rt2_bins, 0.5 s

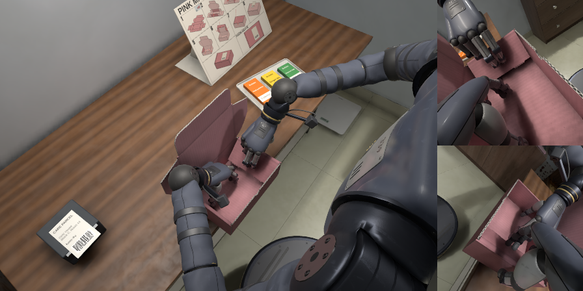R 373 -106 838, 7 -2 -100, -1 100 -2, 43, tips 15 20 124, 24 78 125, 6 78 125, -10 41 65, -22 39 59. L 396 31 797, -10 -2 -99, -2 100 -2, 83, tips 14 4 124, 24 -95 125, 6 -95 124, -10 -40 65, -22 -39 59. Base. Camera 136 355 1648, 36 -43 -83, -78 -63 -2

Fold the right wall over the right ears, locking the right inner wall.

0 129 124 113 76 104 136 155 128 125 129 128 127 128 128 127 129 129 128 129 129 128 130 128 128 128 128 128 128 40 128 128 128 128 128 128 128 128 128 128 128 128 128 128 128 128 128 128
